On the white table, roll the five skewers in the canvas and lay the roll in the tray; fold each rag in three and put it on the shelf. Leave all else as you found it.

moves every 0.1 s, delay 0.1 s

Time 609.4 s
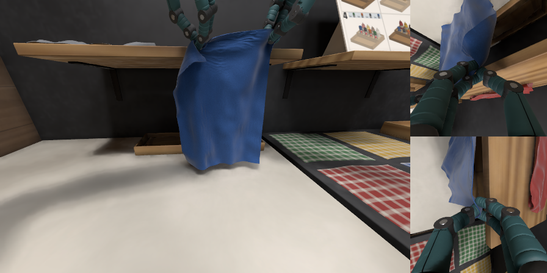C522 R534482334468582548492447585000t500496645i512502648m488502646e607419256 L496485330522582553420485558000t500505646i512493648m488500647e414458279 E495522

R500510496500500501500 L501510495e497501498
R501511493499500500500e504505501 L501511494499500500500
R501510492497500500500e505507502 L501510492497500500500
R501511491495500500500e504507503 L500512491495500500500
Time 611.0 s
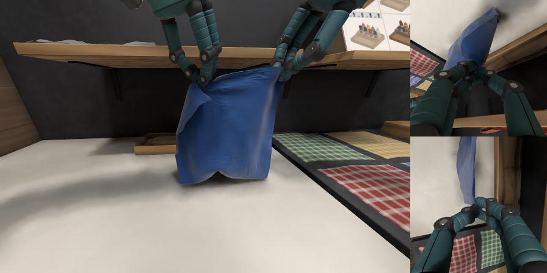C522 R535498318469591529491467594000t500496645i512502648m488502646e611424258 L497501315524591534420498560000t500505646i512493648m488500647e412466279 E495522

R501508493498500499500 L501508493497500499500
R501505496498500499500 L500505496
R500502498
hold
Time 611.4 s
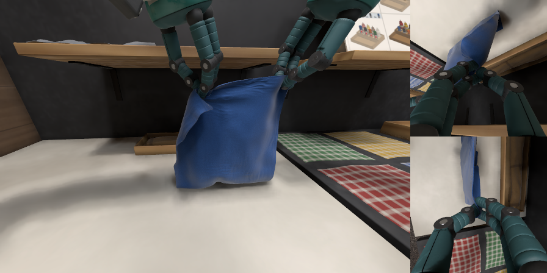C522 R535501316470592527491469595000t500496645i512502648m488502646e611425258 L497504313525591532420501560000t500505646i512493648m488500647e411468279 E495522

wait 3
R500500500
hold
hold
R500503497499500500500 L500503497499500500500
R501507494498500500500 L501507494497500500500
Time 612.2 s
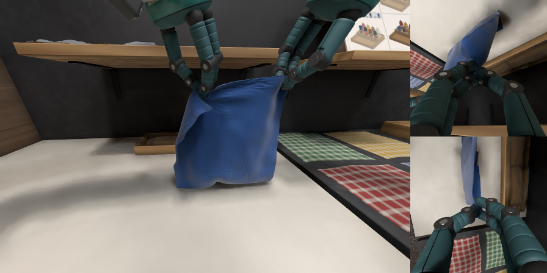C522 R535501315470592526491470595000t500497645i512502648m488502646e611425258 L497504312525592531420501560000t500505646i512493648m488500647e411468279 E495522

R501512490496500500500e499500501 L501512490496500500500
R501515487494500500500 L501515486495500500500
R501516485494500499500 L501517484494500499500
R502518484493500499500 L502519484493500499500
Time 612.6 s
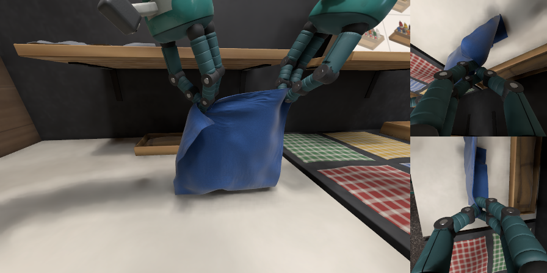C522 R536509309471594518491478597000t500497645i512502648m488502646e611426259 L498512305525594523420507560000t500505646i512493648m488500647e411472278 E495522

R502517484493500500500 L502517485493500499500
R502517485494500500500 L502517485493500500500
R502517485494500499500 L501517485494500500500
R501517485494500499500 L501517485494500499500
